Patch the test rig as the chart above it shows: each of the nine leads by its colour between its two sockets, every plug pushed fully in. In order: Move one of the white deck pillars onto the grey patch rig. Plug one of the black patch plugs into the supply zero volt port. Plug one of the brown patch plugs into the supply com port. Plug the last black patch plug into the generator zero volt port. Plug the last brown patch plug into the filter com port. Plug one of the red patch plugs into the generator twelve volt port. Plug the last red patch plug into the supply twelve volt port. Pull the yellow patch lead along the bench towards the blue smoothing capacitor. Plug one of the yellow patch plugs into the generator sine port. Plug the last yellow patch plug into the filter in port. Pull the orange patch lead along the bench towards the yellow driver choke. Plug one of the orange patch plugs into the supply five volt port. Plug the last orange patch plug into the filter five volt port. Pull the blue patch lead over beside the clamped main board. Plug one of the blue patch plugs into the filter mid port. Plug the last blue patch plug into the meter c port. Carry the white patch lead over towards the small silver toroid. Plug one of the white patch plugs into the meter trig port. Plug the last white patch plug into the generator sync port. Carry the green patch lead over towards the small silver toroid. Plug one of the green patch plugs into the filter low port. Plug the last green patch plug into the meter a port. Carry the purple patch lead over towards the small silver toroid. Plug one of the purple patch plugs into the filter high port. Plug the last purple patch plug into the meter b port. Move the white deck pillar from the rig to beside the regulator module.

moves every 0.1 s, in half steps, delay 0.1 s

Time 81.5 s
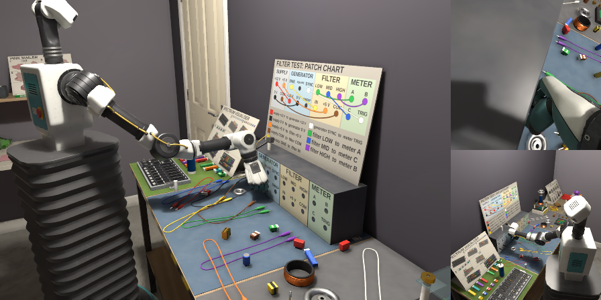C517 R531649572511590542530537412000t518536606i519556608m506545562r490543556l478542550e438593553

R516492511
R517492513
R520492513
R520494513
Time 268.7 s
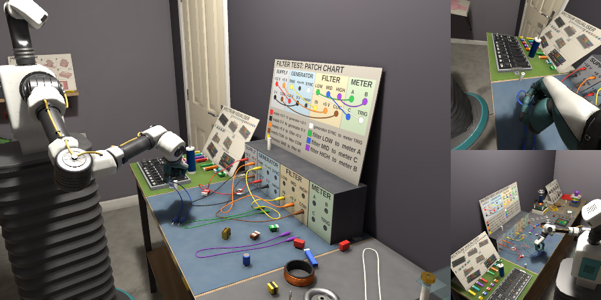C517 R438630555469595508528501596000t518537607i520550608m507544568r490541560l478540555e389582474

R465554573502526499500
R466554572502526499500
R466554572500526497500
R469554565500524497500
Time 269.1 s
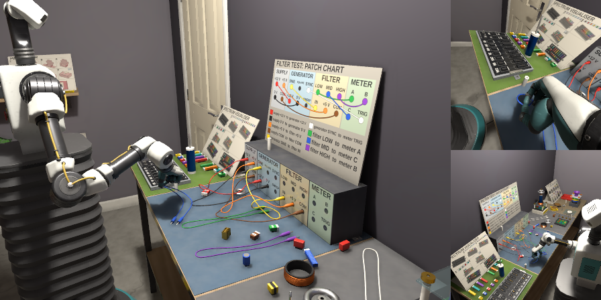C517 R432642569472595515545500589000t518537607i520550608m507544568r490541560l478540555e375604490

R470556560499522498500
R474554546497518500500
R480548537497514500500
R486536525499510498500
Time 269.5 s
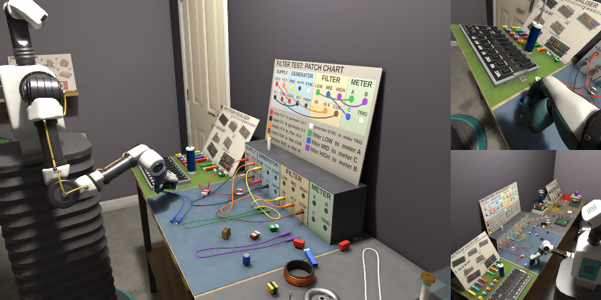C517 R426653580474595518557500582000t518537607i520550608m507544568r490541560l478540555e359617511

R490526517
R496514511
hold
hold
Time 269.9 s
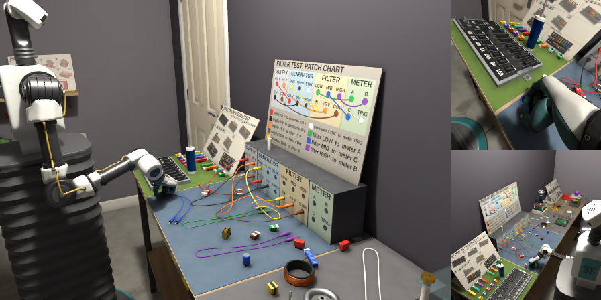C517 R425658583475595518560500580000t518537607i520550608m507544568r490541560l478540555e353618518

hold
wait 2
R501498502
R502498503
hold
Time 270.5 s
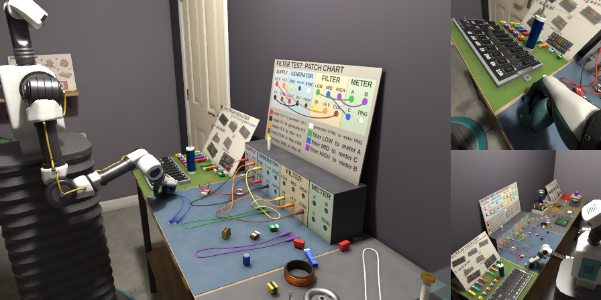C517 R425658583475595518560500580000t518537607i520550608m507544568r490541560l478540555e353618518

hold
hold
R499490498
R499480496500496500500
R503466490501492502500
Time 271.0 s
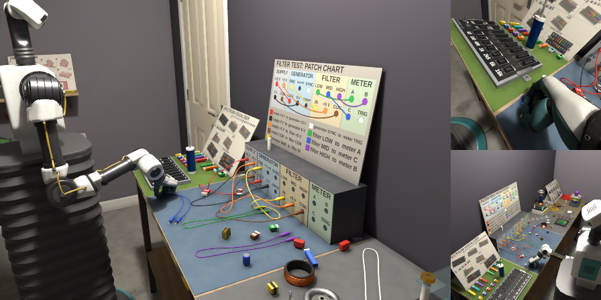C517 R425657583475595518560500580000t518537607i520550608m507544568r490541560l478540555e354618518

R507458490501486502500
R508454487500480500500
R508454487500474500500
R506454485498470501500
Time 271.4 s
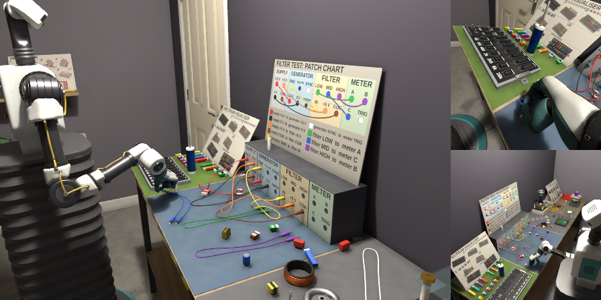C517 R426650581474595517553500585000t518537607i520550608m507544568r490541560l478540555e360617513

R508454487497466500500
R508458487497464500500
R508460487499464498500
R508460484500462500500
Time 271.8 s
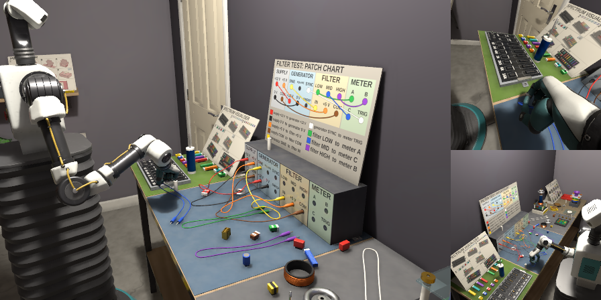C517 R428642577471595509532501595000t518537607i520550608m507544568r490541560l478540555e371613508

R508462484500462500500
R508462484500464503500
R506466488500468503500
R504470489501472502500
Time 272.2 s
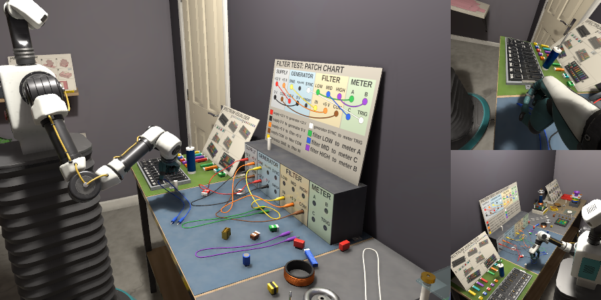C517 R429635574470595501507501600000t518537607i520550608m507544568r490541560l478540555e381609505

R503474490503476500500
R504478492502482499500
R501484494500486500500
hold
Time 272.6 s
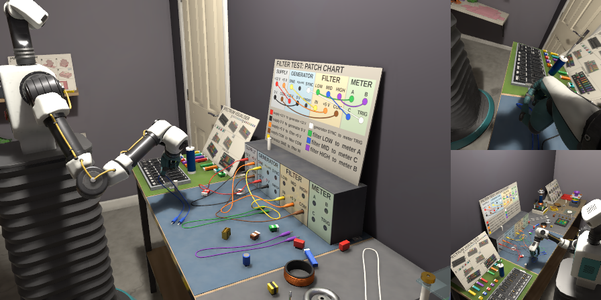C517 R431630571470595497490500600000t518537607i520550608m507544568r490541560l478540555e388606505

R498496501
hold
hold
hold
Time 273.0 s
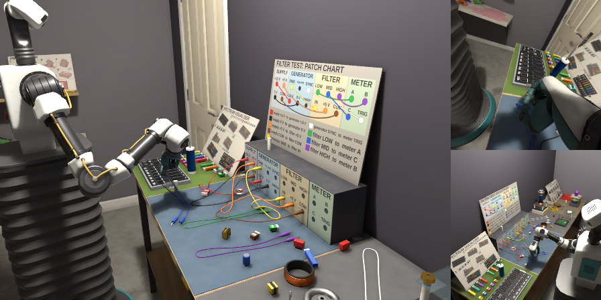C517 R431629571470595496487500599000t518537607i520550608m507544568r490541560l478540555e389605506

hold
hold
hold
R496498501
hold
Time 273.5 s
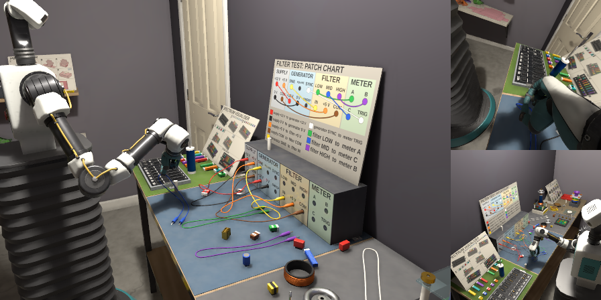C517 R431629571470595496487500599000t518537607i520550608m507544568r490541560l478540555e389605506

hold
hold
R498500504500504500500
R496504505500508500500
R494510509500512500500
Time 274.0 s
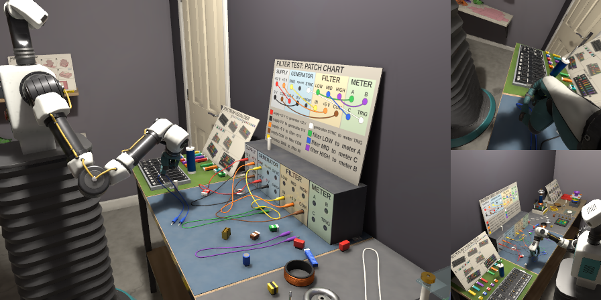C517 R431629571470595496488500599000t518537607i520550608m507544568r490541560l478540555e388605506

R493514510499516498500
R491518514499522498500
R488522514499526498500
R489528516500530500500
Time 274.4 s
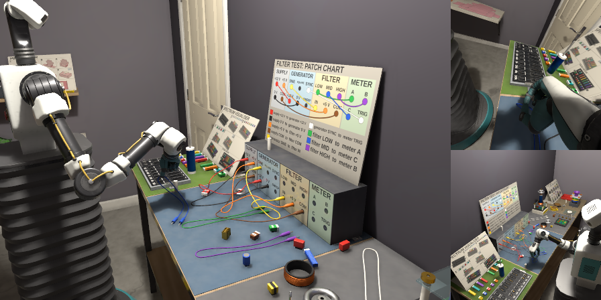C517 R430632573470595499499501600000t518537607i520550608m507544568r490541560l478540555e384607505

R489532518500534500500
R489534518500536500500
R489536518500536500500
R489536518500536500500
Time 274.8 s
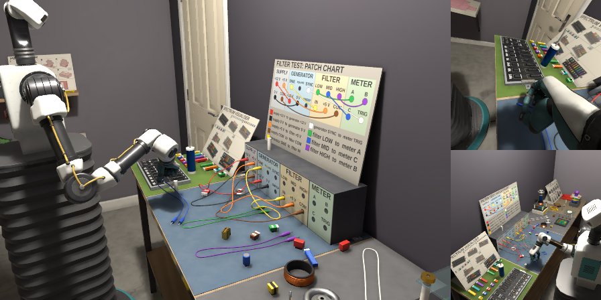C517 R428639576470595506521501598000t518537607i520550608m507544568r490541560l478540555e375611506

R489538518502536499500
R489540518502534499500
R489544518500532500500
R487546517500528500500
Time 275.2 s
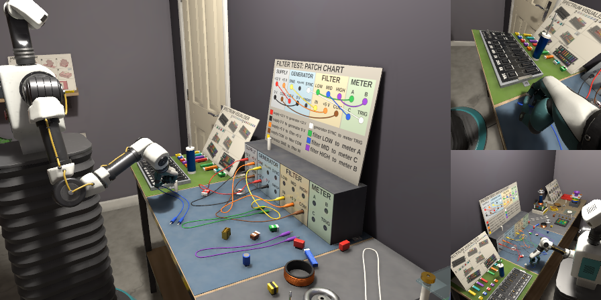C517 R426647580472595514544500590000t518537607i520550608m507544568r490541560l478540555e363616510

R489544516500524500500
R491538512499516498500
R494528512499512498500
R496514508
